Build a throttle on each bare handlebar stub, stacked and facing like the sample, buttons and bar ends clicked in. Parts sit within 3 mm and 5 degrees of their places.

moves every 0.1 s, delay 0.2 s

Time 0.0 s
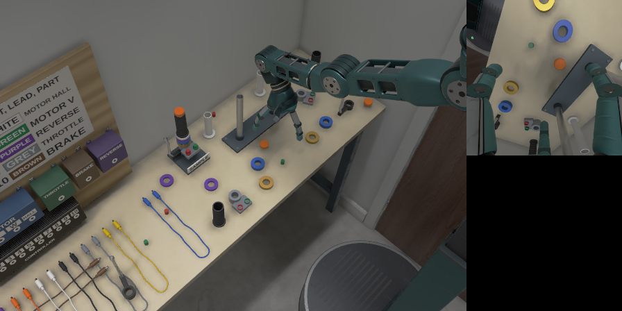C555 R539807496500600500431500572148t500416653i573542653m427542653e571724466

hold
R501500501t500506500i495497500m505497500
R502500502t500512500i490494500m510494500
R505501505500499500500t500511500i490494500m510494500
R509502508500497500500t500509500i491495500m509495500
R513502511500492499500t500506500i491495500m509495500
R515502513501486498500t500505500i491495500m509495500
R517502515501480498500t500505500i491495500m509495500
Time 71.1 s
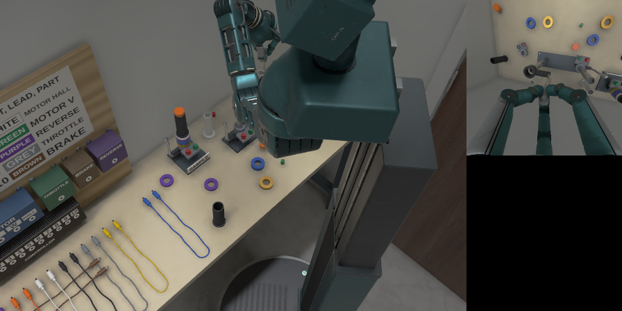C555 R525755521517598514408521466003t500490652i510506652m493504651e513733450

R500518500i480487486
R500526500i480487485
R500534499i480487485
R500539499i480487485
R500542500i480487485
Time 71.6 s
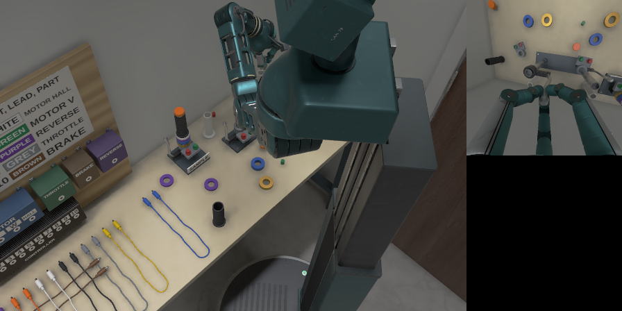C555 R525764521518597514408521466003t500490652i510506652m493504651e513736447

R500543500i480487485
R500543500i481487485
R500542499i481487485
R500538499i481487486
R500533500i481487486
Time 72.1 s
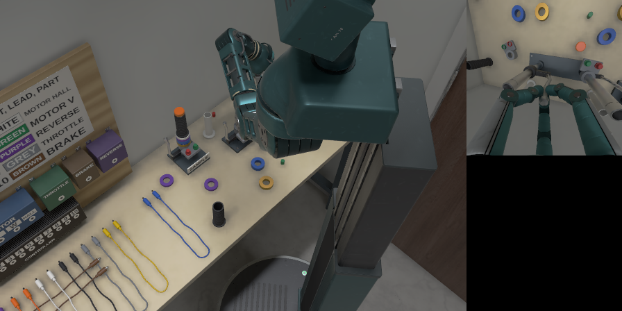C555 R525786521518597514408521466003t500490652i510506652m493504651e515740443

R500525500i480487486
R500517500i481487486
R500510500i481487486
R500505500i481487486
Ri481487486
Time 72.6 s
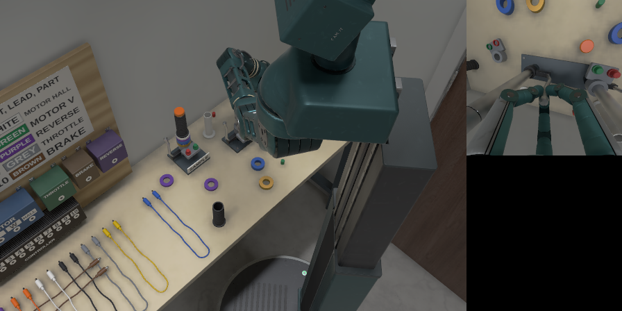C555 R525803521518597514408521466003t500490652i510506651m493504651e514740443

Ri481487486
Ri481487486
Ri481487486
Rt500512494i485490490m514492491
Rt500504498i495496497m505497497
Rt500499500i501500500m499500500
Rt500499500
Rt500498500i501501500m499501500
Rt500498499i501501499m498501499
Rt500494500i505503500m493504500
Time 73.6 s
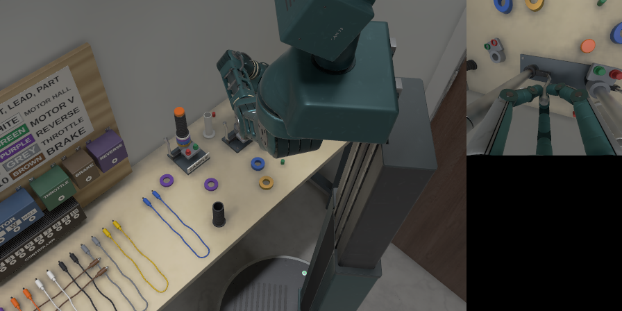C555 R525804521518597514408521466007t500488652i512507652m492505652e514740443

Rt500489500i510506500m488507500
Rt500489501i510506501
Rm492504501
Ri502501501
hold
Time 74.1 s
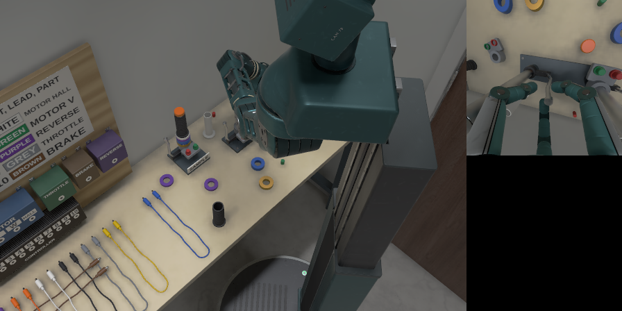C555 R525804521518597514408521466030t500476652i521512652m481511652e514740443

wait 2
R499498500
R499495499
R498489498
R497484497t500503500i497498500m502499500
R496480497t500503499i496498498m503498499
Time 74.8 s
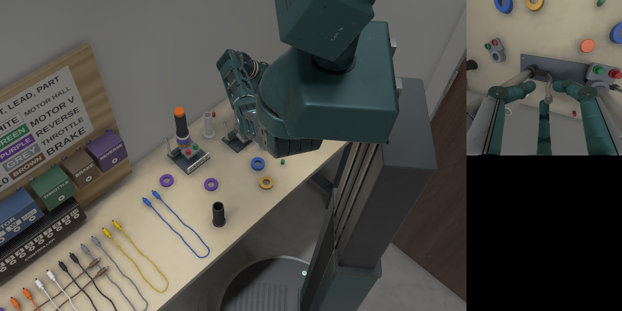C555 R525803520518597514408521466034t500475653i522513653m479512652e514740443

R495479498500499500500t500509497i489494495m510494496
R491483502500496500500t500501499i498499499m501499499
R487490507500491500500t500505498i493496497m506496497
R481495513500485500500t500498502i504502503m497502503
R476500517500481500500t500502500i498499500m503498500
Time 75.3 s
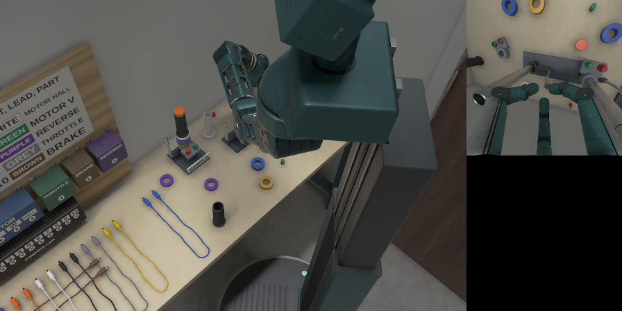C555 R522794520517597515409521464019t500481651i514508650m485509650e514742441

R474503519500480500500t500506498i493496497m508496497
R476504519500480500500t500498501i503502501m498501501
R480504516500484500500m495503502
R485503513501489500500
R491502508501494501500
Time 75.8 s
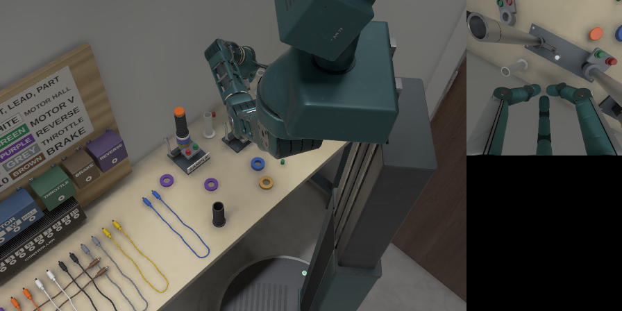C555 R510794529512598519426521436012t500484650i511506649m489507650e510739444

R495501504
R498501501500499500500
hold
hold
hold
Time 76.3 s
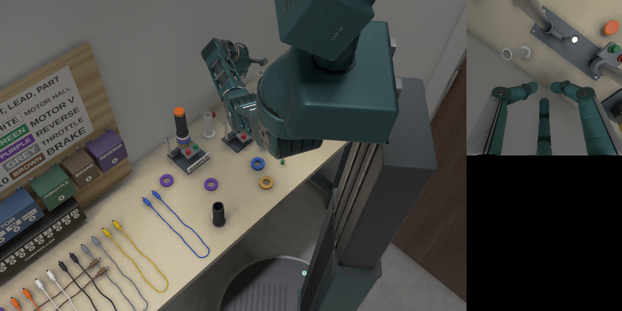C555 R505795533509597520434521428026t500479653i518510652m482510652e509736446

R501505500e500505500
R501513500e500513500
R500520500e500519500
R500525500e500520501
R500525500e500520501
